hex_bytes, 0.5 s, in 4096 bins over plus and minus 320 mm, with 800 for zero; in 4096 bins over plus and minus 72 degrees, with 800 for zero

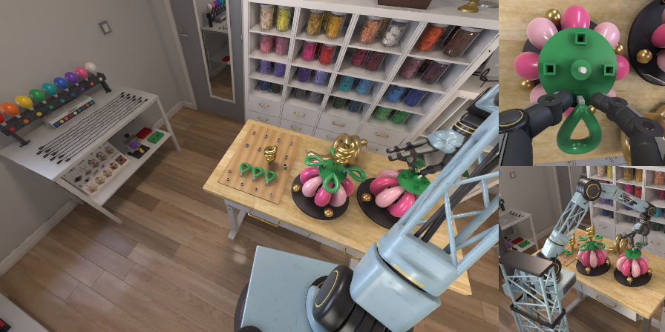R 690 614 457, -22 96 -17, -90 -13 42, 22, tips 0 -24 176, 30 122 159, 0 21 178, -30 123 158. Base. Camera 848, 0 79 61, 100 0 0

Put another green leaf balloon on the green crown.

85F924751800800800DB28008008008008008008008008008008087F7800800800
